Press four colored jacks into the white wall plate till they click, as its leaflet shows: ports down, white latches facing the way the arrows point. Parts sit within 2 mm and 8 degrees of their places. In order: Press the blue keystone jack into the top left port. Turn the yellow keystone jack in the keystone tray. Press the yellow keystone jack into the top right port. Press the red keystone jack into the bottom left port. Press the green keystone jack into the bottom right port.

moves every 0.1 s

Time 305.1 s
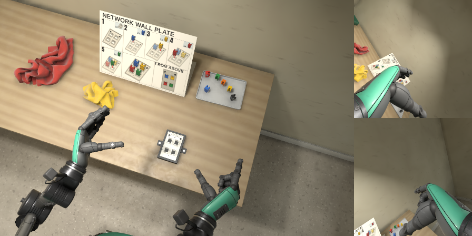C569 R526711293496543590594471518072t515488623i515606624m506543574r490540566l479539560e531780236 L453712322589497545545493411096t515512623i521394624m504394625r487393622l472396602e379786275

R500480501e484485502 L500480501e497477494
R500480501e483485502 L500480501e497478494
R500479501e481484504 L500479501e497477495
R500481501e478485504 L500481501e497478495
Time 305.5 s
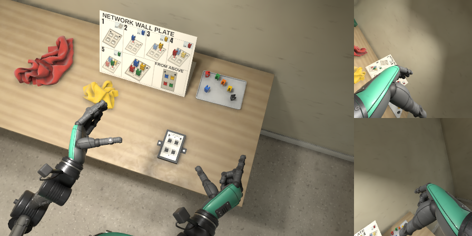C569 R526703294496543590594471518072t515488623i515606624m506543574r490540566l479539560e524773237 L453703323589497545545493411096t515512623i521394624m504394625r487393622l472396602e378777273

R500486502499500499500e476490502 L500486501499500500500e495481493
Re476497501 L500494502e494488493
hold
hold
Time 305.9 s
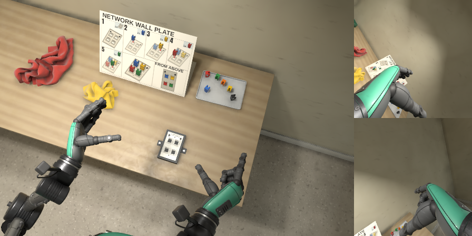C569 R526701294497544590594470518072t515488623i515606624m506543574r490540566l479539560e516771237 L453701323589497545545493411096t515512623i521394624m504394625r487393622l472396602e376771271

hold
hold
hold
B502501502
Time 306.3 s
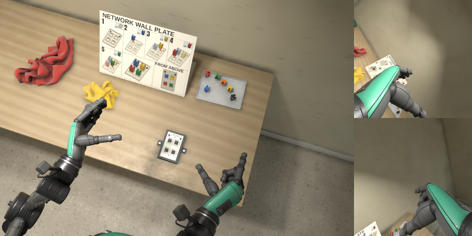C569 R526701294497544590594470518072t515488623i515606624m506543574r490540566l479539560e516771238 L454701323589497545545493411096t515512623i521394624m504394625r487393622l472396602e376772271

B506503505
B512505509
B517507513
B522510518
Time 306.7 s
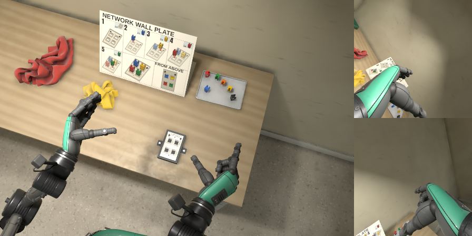C569 R522700302494544590593470521072t515488623i515606624m506543574r490540566l479539560e514771244 L449701329588497548547493412096t515512623i521394624m504394625r487393622l472396602e373772274

B527512521
B532514525
B535516528
B538518530
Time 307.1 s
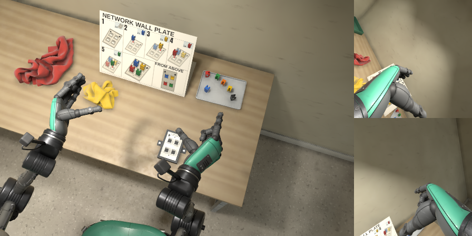C569 R511700323488544589591470527072t515488623i515606624m506543574r490540566l479539560e508771263 L436701344584497554554493416096t515512623i521394624m504394625r487393622l472396602e365772283

B541518532
B543519534
B543520535
B543521535
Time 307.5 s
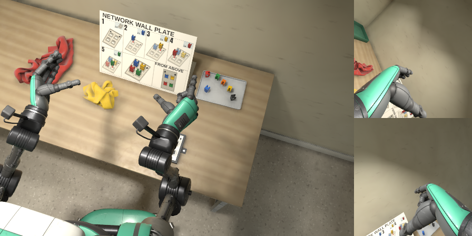C569 R495701349479544587588470536072t515488623i515606624m506543574r490540566l479539560e497771288 L418701363579497562561493421096t515512623i521394624m504394625r487393622l472396602e353772295

B543520534
B543519533
B541518532
B538518530
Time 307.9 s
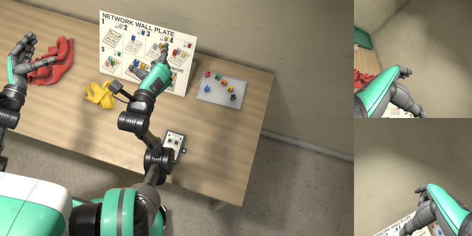C569 R476701373471544585585470544072t515488623i515606624m506543574r490540566l479539560e484771313 L398701380572497569569493428096t515512623i521394624m504394625r487393622l472396602e340772306

B534516528
B531514525
B527512521
B522510517
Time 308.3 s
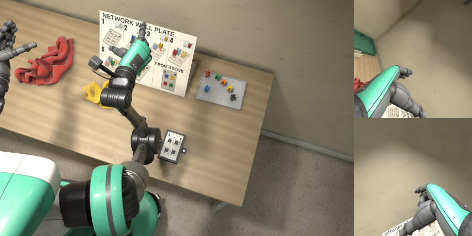C569 R461700389466544583582470550072t515488623i515606624m506543574r490540566l479539560e472771330 L383701390568497573573492432096t515512623i521394624m504394625r487393622l472396602e330772313

B517507513
B512504509
B506502505
hold
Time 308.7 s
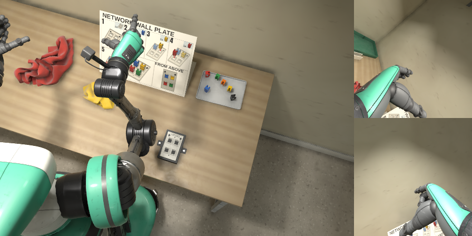C569 R456701394464544582580470552072t515488623i515606624m506543574r490540566l479539560e468771337 L378701394566497575575492434096t515512623i521394624m504394625r487393622l472396602e325772316

hold
hold
hold
hold
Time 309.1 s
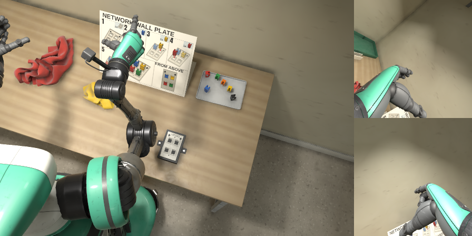C569 R456700393464544582580470552072t515488623i515606624m506543574r490540566l479539560e468771337 L378701393566497575575493434096t515512623i521394624m504394625r487393622l472396602e325772316

R505507501t500504501i500497501
R513515500499499501500t500509502i500491502
R523528501498498502500t500511501i500489501
R531538502497498502500t500513500i500488500
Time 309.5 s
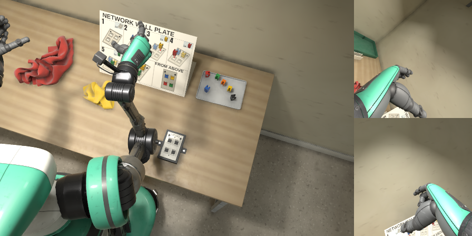C569 R462708394461545581580473554055t515498625i515594626m506543574r490540566l479539560e469776332 L378701393566497575575493434096t515512623i521394624m504394625r487393622l472396602e325772316

R537547503496498502500t500510500i500489500
R541551503496497502500t500511500i500488500e512531451
R543553503496497503500t500512500i500488500e517527447
R543553502496498503500t500511500i500488500e511521451
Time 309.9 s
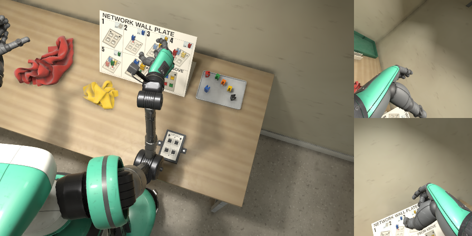C569 R478729395457548576578478559033t515513625i515579625m506543574r490540566l479539560e473789313 L378701393566497575575493434096t515512623i521394624m504394625r487393622l472396602e325772316

R543553502496498502500t500510500i500489500e508516455
R542553502496498502500t500509500i500495500e514511456
R542552502496497502500t500501499i500496499e513507462
R543552503496497502500t501513497i502483496m500500498r500501498l500500498e507504471
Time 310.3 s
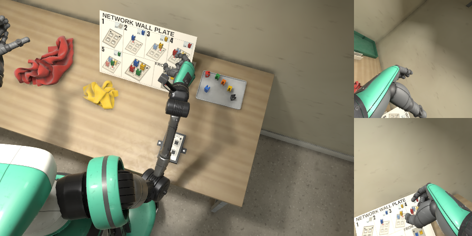C569 R495751397452552571576484563020t515521624i516570625m506543574r490540566l479539560e478794296 L378701393566497575575493434096t515512623i521394624m504394625r487393622l472396602e325772316

R543553503496498502500t500500499i499500500m500500501r500501500l500499500e504502479
R542553503496498502500t501514498i501490498m500500499r500500499l500500499
R542553502496498502500t499497502i498507502m500500501r500500501l500500501
R542552503496497502500t499496501
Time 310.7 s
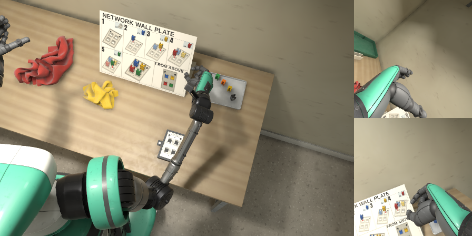C569 R512772398447554565573490567011t515528624i516565625m506543573r490540566l479539559e481794289 L378701393566497575575493434096t515512623i521394624m504394625r487393622l472396602e325772316

R542553503496497502500i499507501
R542552503496498501500
R541552503495498501500i500501500
R539552503495498501500
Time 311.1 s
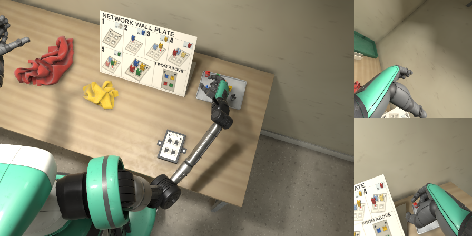C569 R529794400443557559570496571018t515524624i515570625m506543574r490541566l479539560e487791289 L378701393566497575575493434096t515512623i521394624m504394625r487393622l472396602e325772316

R535550503496498501500
R529548502497498501500
R519542502498499500500
R511535501498500500500
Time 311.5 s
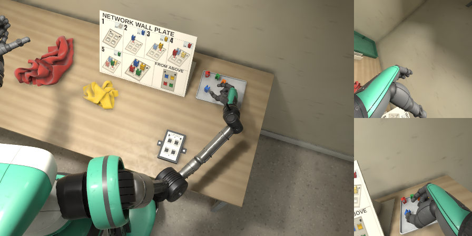C569 R540813401440558555568500574018t515524624i515570625m506543574r490541566l479539560e493787295 L378701393566497575575493434096t515512623i521394624m504394625r487393622l472396602e325772316

R504524500
R501514500
R500507500
R500503500
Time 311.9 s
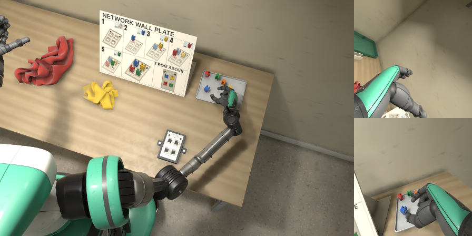C569 R541819401441559555568500573018t515524624i515570625m506543574r490541566l479539560e494787297 L378701393566497575575493434096t515512623i521394624m504394625r487393622l472396602e325772316

R500501500
hold
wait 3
R496501505
R492504511
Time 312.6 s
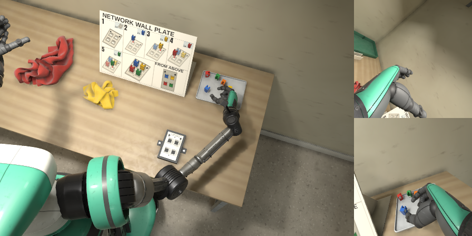C569 R540819401441559555568500573018t515524624i515570625m506543574r490541566l479539560e493787297 L378701393566497575575493434096t515512623i521394624m504394625r487393622l472396602e325772316

R486508518500499500500
R483511522
R485516519
R489518513
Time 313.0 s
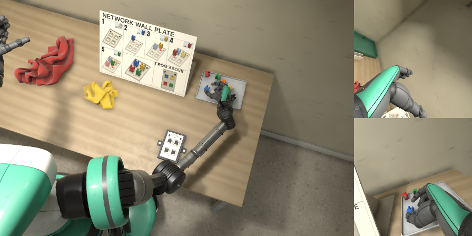C569 R534824409440559554567500574018t515524624i515570625m506543574r490541566l479539560e491786303 L378701393566497575575493434096t515512623i521394624m504394625r487393622l472396602e325772316

R494516506
R498511502
R500506500
hold
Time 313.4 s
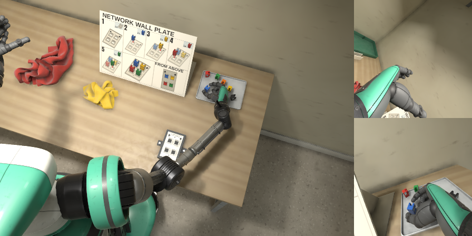C569 R533829411440559554567500574018t515524624i515570625m506543574r490541566l479539560e490786305 L378701393566497575575493434096t515512623i521394624m504394625r487393622l472396602e325772316

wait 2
Rt500504500i500495500
hold
Rt500504500i500495500
Rt500503500i500494500
